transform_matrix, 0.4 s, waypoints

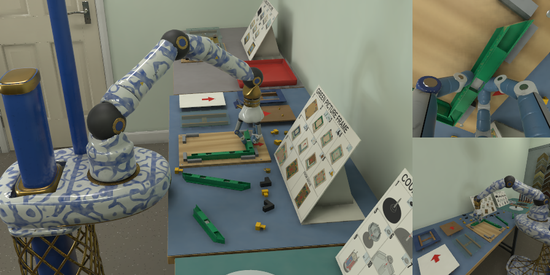R 526 324 28, -3 2 -100, 100 1 -3, 10, tips 0 -20 145, 5 8 141, -6 8 141. Base. Camera 287 -1356 901, 4 89 -45, 100 -6 -4
matrix: -0.009 0.999 -0.032 0.526 1.000 0.009 0.025 0.324 0.025 -0.032 -0.999 0.028; gripper: 0.010; thumb: 0.000 -0.020 0.145; index: 0.005 0.008 0.141; middle: -0.006 0.008 0.141
base: 0.000 0.000 0.000

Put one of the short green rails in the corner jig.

matrix: -0.008 0.999 -0.031 0.526 1.000 0.009 0.025 0.325 0.026 -0.031 -0.999 0.027; gripper: 0.000; thumb: 0.000 -0.019 0.145; index: 0.004 0.009 0.141; middle: -0.005 0.008 0.141
